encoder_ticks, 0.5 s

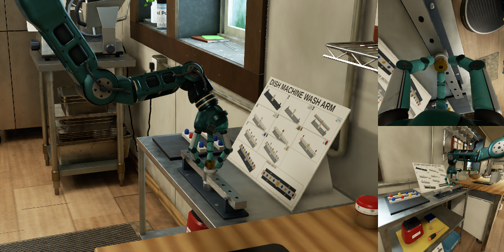R joints 3 24 73 -35 -78 -117, 543 -90 89, 0 0 -100, -43 90 0, 35, tips 0 -26 153, 22 13 152, -22 13 152. Torso joints 836. Base. Camera -250 -1240 621, 51 81 -29, 85 -53 1
2086,2320,2880,1646,1162,714,35,0,-26,153,22,13,152,-22,13,152,836,0,0,2048

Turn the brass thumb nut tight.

2154,2248,2993,1961,1356,125,34,0,-25,153,22,13,152,-22,13,152,836,0,0,2048
